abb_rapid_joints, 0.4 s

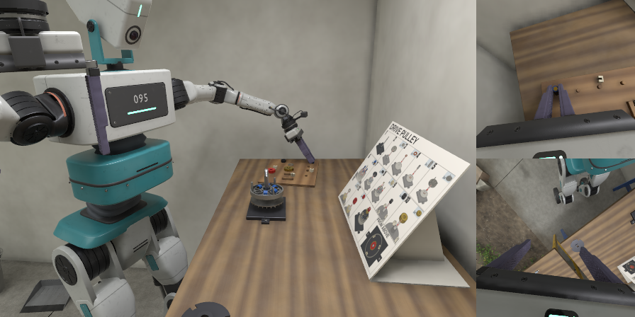R joints 143 70 -104 113 -58 115 -106, 320 -339 1160, 0 1 -100, 44 90 1, 128. L joints 110 99 -128 72 -73 41 -25, 402 718 847, 53 9 -85, 17 -98 0, 15. Torso joints 362. Camera 765 -570 1273, -48 83 -30, 87 49 -5
T_ROB_R: MoveAbsJ [142.9,70.4,-104.4,112.8,-57.9,115.0,-106.3], vmax, fine, tool0;
T_ROB_R: g_MoveTo 128.0;
T_ROB_L: MoveAbsJ [109.6,99.2,-128.4,72.0,-73.3,40.6,-24.6], vmax, fine, tool0;
T_ROB_L: g_MoveTo 14.8;
Set_torso [362.0];

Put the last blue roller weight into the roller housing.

T_ROB_L: MoveAbsJ [109.3,99.6,-125.8,72.7,-75.6,43.3,-22.9], vmax, fine, tool0;
T_ROB_L: g_MoveTo 6.8;
